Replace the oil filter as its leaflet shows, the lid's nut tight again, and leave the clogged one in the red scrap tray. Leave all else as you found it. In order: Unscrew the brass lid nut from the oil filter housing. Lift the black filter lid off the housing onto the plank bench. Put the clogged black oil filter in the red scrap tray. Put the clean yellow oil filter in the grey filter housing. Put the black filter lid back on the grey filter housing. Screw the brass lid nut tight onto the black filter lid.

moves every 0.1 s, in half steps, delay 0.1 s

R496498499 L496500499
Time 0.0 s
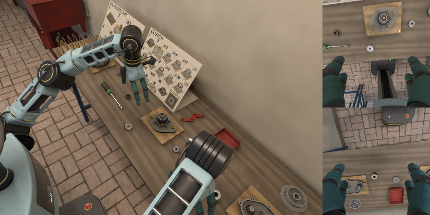C549 R525638292500600500449500586112t519434631i519566631m481566631r481434631e476616243 L481642391500600500551500414112t519566631i519434631m481434631r481566631e413622385

R497498499
R498494494504498499500
R499490484508496498500
R501482470513494496500e489496468
R502476455519490494500e483494453
R500470443525488492500e476496439
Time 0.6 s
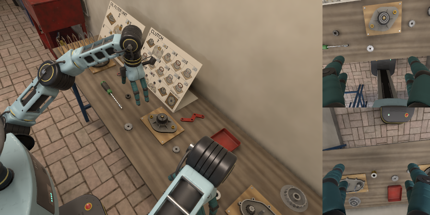C549 R526636288502600506446495584112t519434631i519566631m481566631r481434631e474615238 L481642391500600500551500414112t519566631i519434631m481434631r481566631e413622385

R499468433532482488500e471504423
R497468425537478486500e464512411
R495472422545474483500e461524399
R492476423553470481500e461536393
R486482431560464478500e460554391
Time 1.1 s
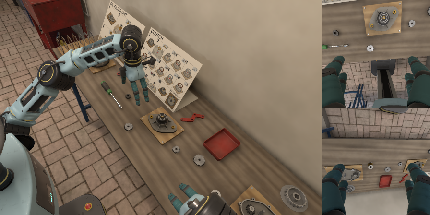C549 R526630274509593535432480571112t519434631i519566631m481566631r481434631e466619219 L481642391500600500551500414112t519566631i519434631m481434631r481566631e413622385

R479488444565456474500e465574394
R474492464572450470500e472594400
R467492488579446464500e484610413
R461488515584442460500e497624432
R457482541586442455500e515630455
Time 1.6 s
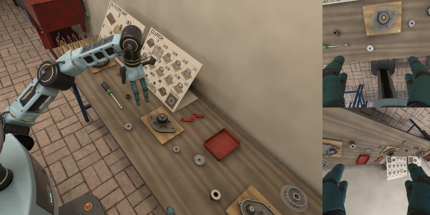C549 R521627268507560580408472528112t519434631i519566631m481566631r481434631e461638198 L481642391500600500551500414112t519566631i519434631m481434631r481566631e413622385

R464478562584448456500e531628479
R481476578578460462500e543614503
R506482590568476471500e552596523
R532496599555490480500e558574536 Le503502497
R548510608538500488500e559554546 Le503502495
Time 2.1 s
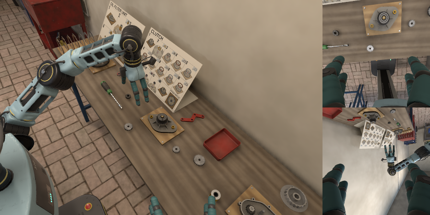C549 R518623282493515599400492494112t519434631i519566631m481566631r481434631e467657197 L481642391500600500551500414112t519566631i519434631m481434631r481566631e413622385

R544532620516500497500e564534555
R523562629489494510500e563510564 Le501498497
R494598624456488525500e557492565 Le501498497
R470626607426486537500e553474567 Le503500495
R460644578402490542500e548460569
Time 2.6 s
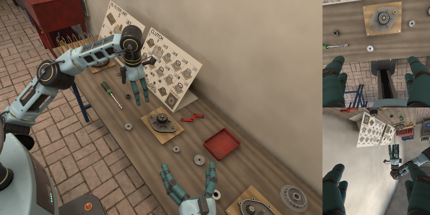C549 R523637309484521597402484488112t519434631i519566631m481566631r481434631e482663211 L481642391500600500551500414112t519566631i519434631m481434631r481566631e412621385

R464646545387502541500e541448567 Le507508496
R477634512383516534500e531438563
R490612482383530523500e524432561
R505584458391540513500e512430551
R514558441398546502500e507432548
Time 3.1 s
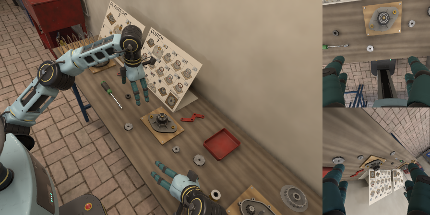C549 R518665311479579557410461522112t519434631i519566631m481566631r481434631e488652223 L481642391500600500551500414112t519566631i519434631m481434631r481566631e413622385

R522536432410550494500e501434542
R526516431421550490500e497440535
R524502433435546488500e495448529
R521494441447540486500e493456523
R514490453460530488500e493468517
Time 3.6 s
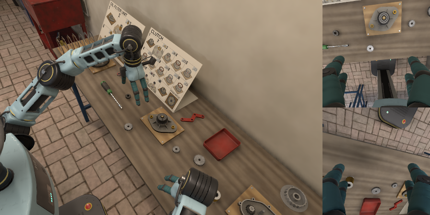C549 R524670296495599512425489565112t519434631i519566631m481566631r481434631e487640229 L481642391500600500551500414112t519566631i519434631m481434631r481566631e413622385

R508492468473522490500e496478514
hold
hold
R497498499
hold
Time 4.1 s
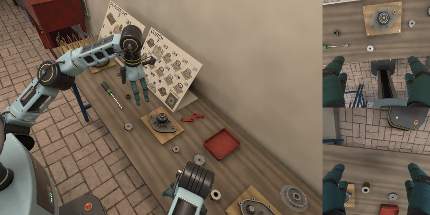C549 R525669292500600500431500572112t519434631i519566631m481566631r481434631e487637230 L481642391500600500551500414112t519566631i519434631m481434631r481566631e413622385

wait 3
R496498499
hold
hold
R496498501
R496498501
hold
hold
B501500501
B507500506
B517501515
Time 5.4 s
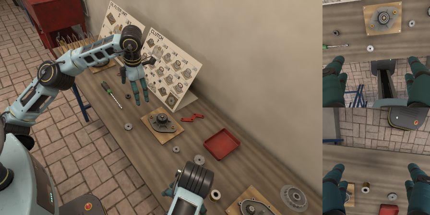C549 R525668293500600500430500572112t519434631i519566631m481566631r481434631e488637231 L481642392500600500552500414112t519566631i519434631m481434631r481566631e413622385

B528503525
B537504534
R500500506498500501500 B544504540
B549505544
B552505546
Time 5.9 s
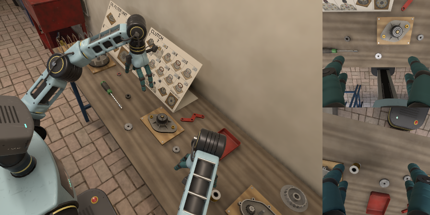C549 R541669324500600500422500563112t519434631i519566631m481566631r481434631e511637257 L484642416500600500562500422112t519566631i519434631m481434631r481566631e417622401

B551505546
B548505544
B543505539
B536503533
B527502525
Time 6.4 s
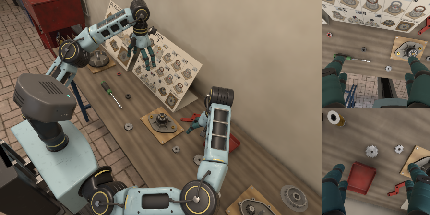C549 R553669363500600500413500550112t519434631i519566631m481566631r481434631e534637292 L484642446500600500573500432112t519566631i519434631m481434631r481566631e419622420

B517501515
hold
hold
hold
hold
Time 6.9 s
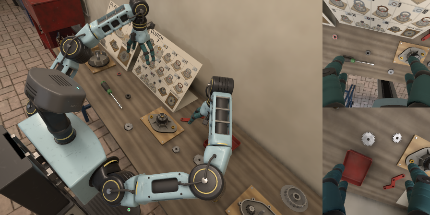C549 R555668368500600500412500548112t519434631i519566631m481566631r481434631e537637298 L482641449500600500575500434112t519566631i519434631m481434631r481566631e419622423

hold
hold
hold
hold
hold
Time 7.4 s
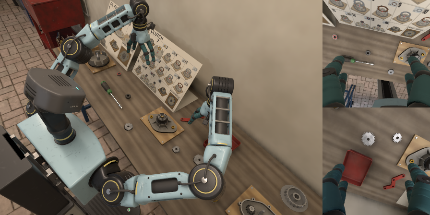C549 R555669369500600500412500548112t519434631i519566631m481566631r481434631e537637298 L483642450500600500575500434112t519566631i519434631m481434631r481566631e420622423

hold
hold
hold
hold
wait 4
L502512487500512500500t500492500i500508500m500508500r500492500
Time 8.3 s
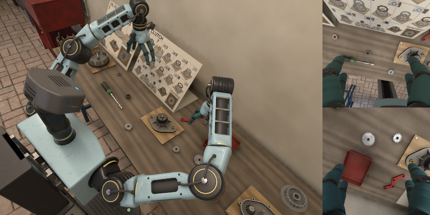C549 R555669369500600500412500548112t519434631i519566631m481566631r481434631e537637298 L483642450500600500575500434112t519566631i519434631m481434631r481566631e420622423

L510524473500530500500t500488500i500512500m500512500r500488500
L524544450500556500500t500488500i500512500m500512500r500488500
L536562431500580500500t500489500i500511500m500511500r500489500
L549580410499598498500t500489500i500511500m500511500r500489500
L555590398499608498500t500489495i500511497m500511497r500489497
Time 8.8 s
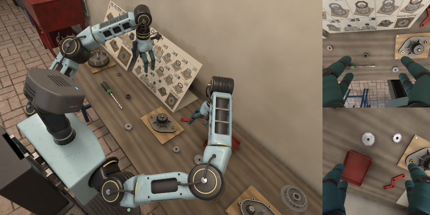C549 R555668369500600500412500548112t519434631i519566631m481566631r481434631e537637298 L489652440499600501543501410084t519549631i519449631m481449631r481551631e418624426

L557596391497612499500t500489489i500511492m500511492r500489492
L558598388497612499500t500484483i500513486m500513486r500487486
L559598390497612499500t500486484i500516483m500516483r500484483e551538490
L559598390497612499500t500489489i500513486m500513486r500487486e557540481
L556592395497610499500t500496495i500510489m500510489r500490489e559540474
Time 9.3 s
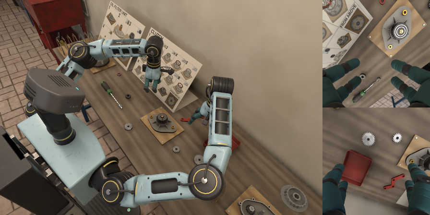C549 R555669369500600500412500548112t519434631i519566631m481566631r481434631e537637298 L501672417499600501465500406042t519528613i519470616m481470616r481530616e426631425

L549584406497604499500t500497498i500503496m500503496r500497496
L538566424499584498500t500498498i500502497m500502497r500498497
L527546447499560498500t500498499i500502499m500502499r500498499
L513526468499532498500t500494497i500509496m500509496r500491496
L506512485t500498499i500504499m500504499r500496499
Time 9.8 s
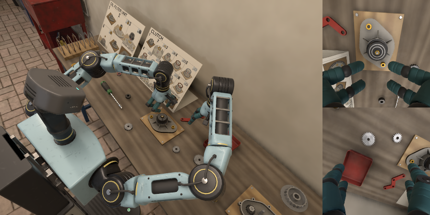C549 R555669369500600500412500548112t519434631i519566631m481566631r481434631e537637298 L509685403500600500420500439032t519524610i519476610m481476610r481524610e435637421

Lt500494496i500509495m500509495r500491495
Lt500503501i500497501m500497501r500503501
Lt500503501i500496501m500496501r500504501
hold
hold
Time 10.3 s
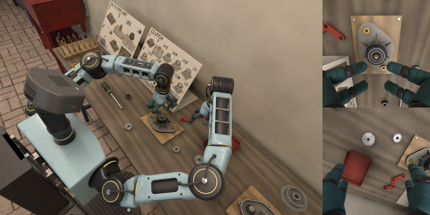C549 R555669369500600500412500548112t519434631i519566631m481566631r481434631e537637298 L510685402500600500420500441031t519524609i519477609m481477609r481523609e435638421

L496498499
L494498500
hold
L494498500
hold
hold
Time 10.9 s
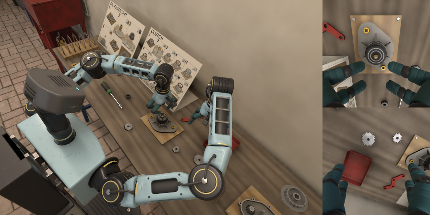C549 R555669369500600500412500548112t519434631i519566631m481566631r481434631e537637298 L509685402500600500420500441033t519525609i519476609m481476609r481524609e435638421

hold
L499506503500514500500t500495500i500505500m500505500r500495500
L500514506500528500500
L503528510500552500500t500495500i500505500m500505500r500495500
L504538513500570500500t500495500i500505500m500505500r500495500
L504544511500568500500t500498499i500503499m500503499r500497499
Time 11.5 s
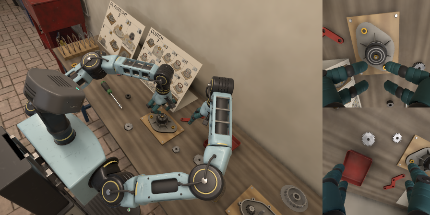C549 R555669369500600500412500548112t519434631i519566631m481566631r481434631e537637298 L510688403500600500410500457023t519520609i519480609m481480609r481520609e436640422

L501544510500554500500t500494497i500509495m500509495r500491495
L499536504500532500500t500498499i500503498m500503498r500497498
L499528503t500495498i500507496m500507496r500493496
L498520501t500501502i500498503m500498503r500502503
L497516499
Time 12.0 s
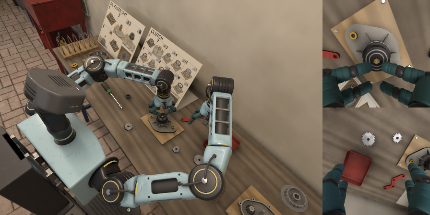C549 R555669369500600500412500548112t519434631i519566631m481566631r481434631e537637298 L511696405499600500401499485010t519514607i519487606m481487606r481513606e436645423

Li500496503m500496503r500504503
hold
L496500501
hold
hold
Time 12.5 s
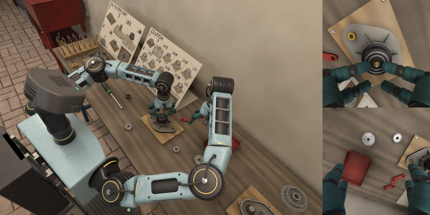C549 R555669369500600500412500548112t519434631i519566631m481566631r481434631e537637298 L510698405500600500401499486016t519516609i519484609m481484609r481516609e436645424

hold
Lt500495500i500505500m500505500r500495500
hold
Lt500495500i500505500m500505500r500495500
Lt500495500i500505500m500505500r500495500
Lt500495500i500505500m500505500r500495500
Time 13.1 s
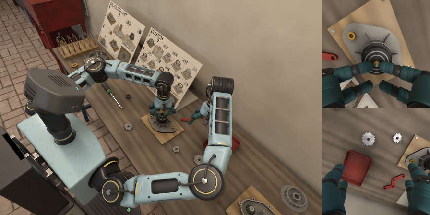C549 R555669369500600500412500548112t519434631i519566631m481566631r481434631e537637298 L510698405500600500401499485006t519511609i519488609m481488609r481512609e436645424

Lt500500499i500505500m500505500r500495500
Lt500502500i500499500m500505500r500495500
Lt500498498i500502498m500502498r500498498
Lt500496498i500503497m500502497r500498497
Lm500502497
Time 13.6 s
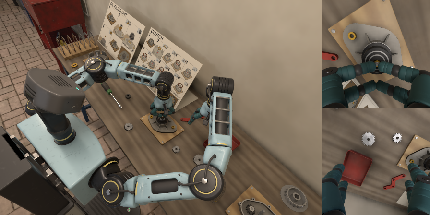C549 R555669369500600500412500548112t519434631i519566631m481566631r481434631e537637298 L510698405499600500401499485002t519509608i519492608m481493609r481507609e436645424

L497500499500498500500r500498498
L497502499500494500500i500504498m500503498r500497498
L495502497500476500500t500496498i500505497
L491500497500450500500m500504497r500496497
L485500494502418499500
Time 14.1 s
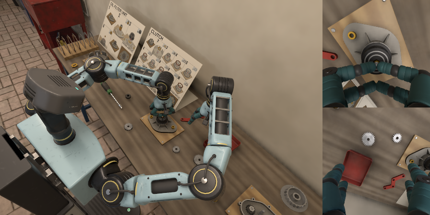C549 R555668369500600500412500548112t519434631i519566631m481566631r481434631e537637298 L510698405500600500402499478001t519508608i519492608m481494608r481506608e436645424

L482500489502386499500t500495497i500507496m500505497r500495497e489480504
L482502485500364500500e486478502
L486502482500354500500t500494497i500508495m500506496r500494496e492472494
L489502478500350500500e495476491
L494502477500348500500t500493496i500509494m500507495r500493495
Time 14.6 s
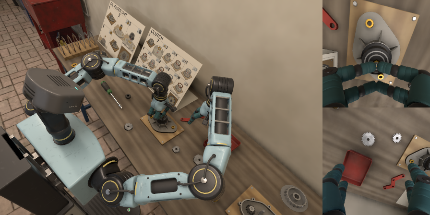C549 R555668369500600500412500548112t519434631i519566631m481566631r481434631e537637298 L507698402500600500451500413000t519508608i519492608m481494607r481506607e433640424

L500502475500348500500
L505502477500348500500t500492495i500510493m500508494r500492494
L510502480500348500500t500492494i500511491m500508493r500492493
L515502482500348500500
L518502486500348500500e518482465
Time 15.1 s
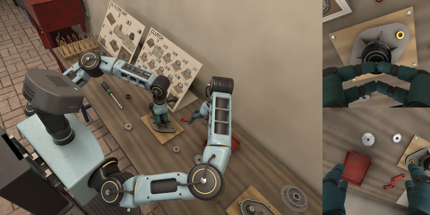C549 R555668369500600500412500548112t519434631i519566631m481566631r481434631e537637298 L507698397500600500554500416000t519508609i519492608m481495607r481505607e435636420

L522502491500348500500e519484462
L524502496500348500500e519486462
L523502501500348500500e520492464
L523502507499348498500e519494467
L523502512499348498500e517496467
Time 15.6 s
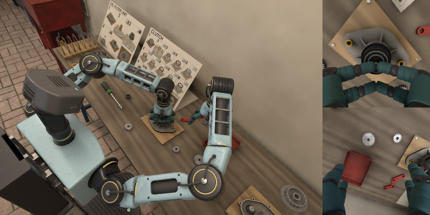C549 R555668369500600500412500548112t519434631i519566631m481566631r481434631e537637298 L511698395500600501600500498000t519508608i519491608m481495607r481505607e438633414

L517502513499374498500
L508502510500422500500
L502502508500464500500
hold
hold
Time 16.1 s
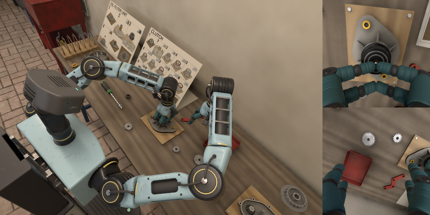C549 R555669369500600500412500548112t519434631i519566631m481566631r481434631e537637298 L515698396499600500573500568000t519508608i519491608m481495607r481505607e440632409

hold
L496502501t500494496i500510494m500507495r500493495
L496502499499506498500t500498499i500503498m500502498r500498498
L492502496499534498500t500501500i500499500m500499500r500501500
L487502494499566498500t500503500i500496500m500497500r500503500
L482502491500600500500t500506500i500494500m500495500r500505500
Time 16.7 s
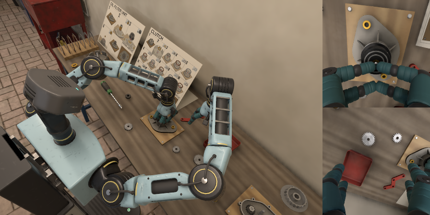C549 R555669369500600500412500548112t519434631i519566631m481566631r481434631e537637298 L514698396500600500579500562001t519508608i519491608m481493608r481507607e439632410

L477502493500624500500t500507501i500493501m500494501r500506501
L475500495500636500500t500506501i500497501m500494501r500506501
L475498500500640500500t500502501
L474498504500640500500m500497501r500503501e487512530
L476498510500640500500e487514530
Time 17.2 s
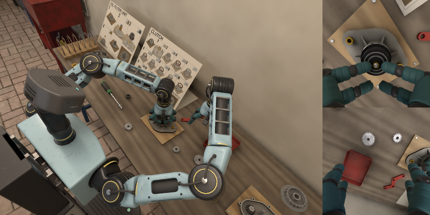C549 R555668369500600500412500548112t519434631i519566631m481566631r481434631e537637298 L510698395500600501597500477014t519515609i519485609m481487608r481513608e436634417

L479498513500640500500e490514527
L482500516501642502500
L485500520501642502500
L490500520500642500500
L493498523498640501500
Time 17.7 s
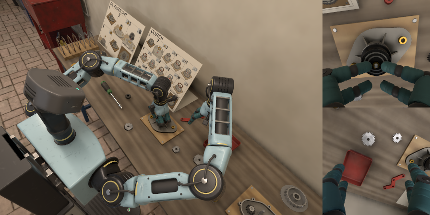C549 R555668369500600500412500548112t519434631i519566631m481566631r481434631e537637298 L507698398500600501532501405013t519515609i519485609m481486609r481515609e434637422

L499498521498640501500
L503498522500640500500
L506500519500634500500e507518502
L504500513500598500500e506512500
hold
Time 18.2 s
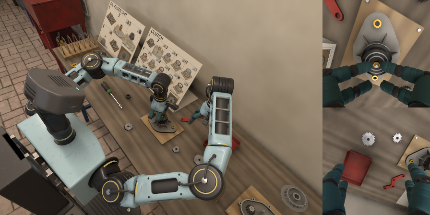C549 R555669369500600500412500548112t519434631i519566631m481566631r481434631e537637298 L508698403500600500438500421013t519515609i519485609m481486609r481515609e434642425

hold
hold
hold
hold
Lt500495500i500505500m500505500r500495500
hold
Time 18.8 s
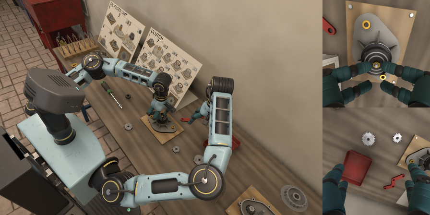C549 R555669369500600500412500548112t519434631i519566631m481566631r481434631e537637298 L508698403500600500427500431012t519514609i519486609m481486609r481514609e434642425

Lt500495500m500505500
Lt500497500i500505500m500505500r500495500
Lt500500499i500499500m500505500r500495500
Li500499500m500505500r500495500
L497500499500498500500t500498499i500503499m500501499r500499499
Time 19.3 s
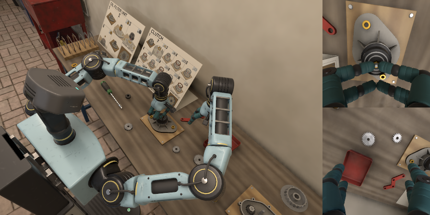C549 R555669369500600500412500548112t519434631i519566631m481566631r481434631e537637298 L508698403500600500428500431005t519511609i519489609m481493609r481507609e434642425

L497500499500494500500t500496498i500506497m500502497r500498497
L495500497500478500500
L492500494502452499500t500497499
L490500489502418499500
L490500482500384500500m500502499
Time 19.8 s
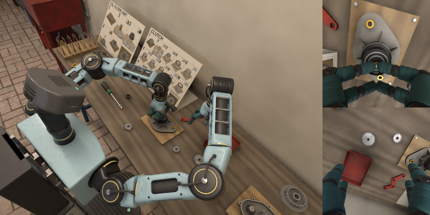C549 R555668369500600500412500548112t519434631i519566631m481566631r481434631e537637298 L507698402500600500445500416001t519509608i519491608m481494608r481507607e434641425

L493502477500362500500
L496502476500352500500e503478482
L502502474500348500500e508474474
L507502477500346500500t500497499i500505497m500503498r500497498
L512502479500346500500
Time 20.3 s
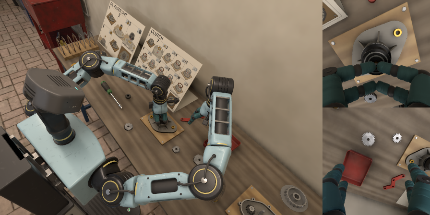C549 R555668369500600500412500548112t519434631i519566631m481566631r481434631e537637298 L507698398500600500544500410001t519508608i519491608m481494608r481507607e434636421

L515502482500346500500
L518502486500346500500t500497498i500506496m500504497r500496497
L522502491499346498500
L524502496499346498500t500496497i500508495m500505496r500495496e519490462
L524502503500346500500e519494462
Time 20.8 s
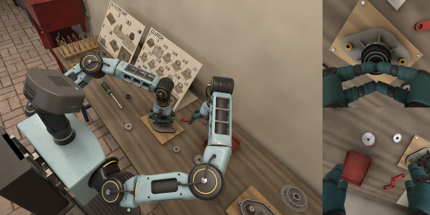C549 R555668369500600500412500548112t519434631i519566631m481566631r481434631e537637298 L511698395500600500600500498001t519508608i519491608m481494607r481506607e437633414

L521502508500346500500i500509494m500506496r500494496e520494464
L521502512500346500500e517500469
L516502518499346498500t500495497i500510493m500507495r500493495e512502479
L513502521501346497500e509508489
L507502523501346497500t500494496i500511492m500508494r500492494e507512502
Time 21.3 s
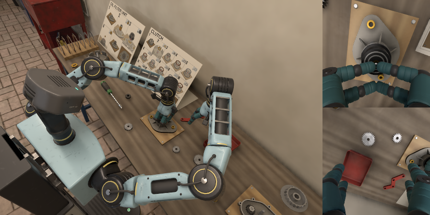C549 R555668369500600500412500548112t519434631i519566631m481566631r481434631e537637298 L515697398500600500546500589001t519508608i519491608m481495607r481506607e440633409

L502502525500346500500e504508505
L497502524500346500500t500493495i500512491m500509493r500491493e499508511
L491502524500346500500e495500510
L489502518499372498500
L491502511499420498500
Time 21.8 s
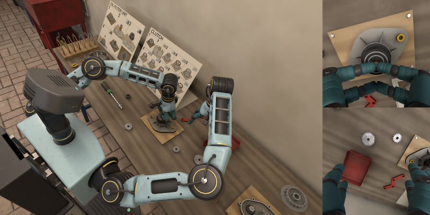C549 R555668369500600500412500548112t519434631i519566631m481566631r481434631e537637298 L515697402500600500444500583000t519508608i519491608m481495607r481505607e439633410

L496504506500464500500
hold
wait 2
L498500501500500500500
hold
hold
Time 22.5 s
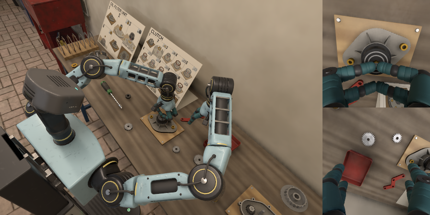C549 R555668369500600500412500548112t519434631i519566631m481566631r481434631e537637298 L514697403499600499431500573000t519508608i519491608m481495607r481505607e439632411

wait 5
Lt500493496r500491494
Lt500497498i500506496m500504497r500496497
L499502498502506499500t500501500i500499500m500499500r500501500
L503504495502534499500t500503500i500497500m500498500r500502500
L505504490499568498500t500505500i500495500m500496500r500504500
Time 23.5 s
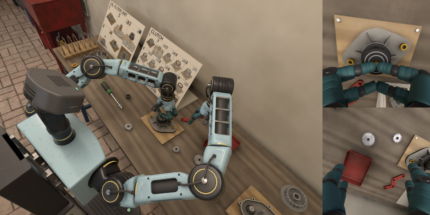C549 R555668369500600500412500548112t519434631i519566631m481566631r481434631e537637298 L515697403499600500435500576001t519509608i519491608m481493608r481507607e439632410

L508502485500606500500t500506501i500493501m500494500r500506500
L504502480500632500500t500506501i500494501m500494501r500506501
L501500477500648500500i500498501
L494498475500654500500t500501500m500497501r500503501
L490498476500656500500t500499500m500498501r500502501
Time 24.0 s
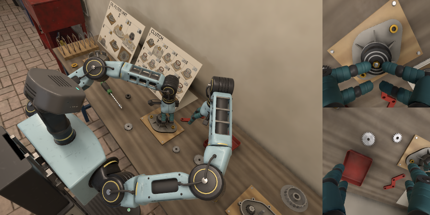C549 R555669369500600500412500548112t519434631i519566631m481566631r481434631e537637298 L516698399499600500519500598015t519516609i519485609m481487608r481513608e441636412

L484498478500656500500
L481500481498656501500
L476498485498656501500
L473500490498656501500e487508525
L472498497500656500500e485506526
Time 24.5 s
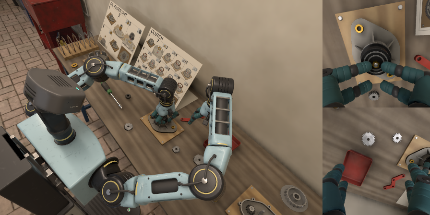C549 R555669369500600500412500548112t519434631i519566631m481566631r481434631e537637298 L512698395500600500597500526013t519515609i519486609m481486609r481514609e439638416

L473498502500656500500e481508527
L473500507500656500500
L477500512500656500500
L478500518500656500500
L483500520500656500500
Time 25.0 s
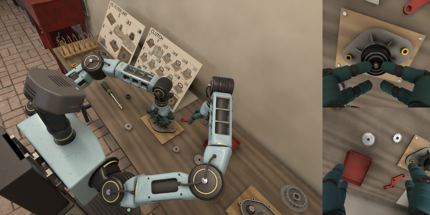C549 R555669369500600500412500548112t519434631i519566631m481566631r481434631e537637298 L508698397500600500565500424013t519515609i519486609m481486609r481514609e435640422

L487498523500656500500
L493498523500656500500
L499498523501656502500
L504500524501656502500
L509500522501656502500
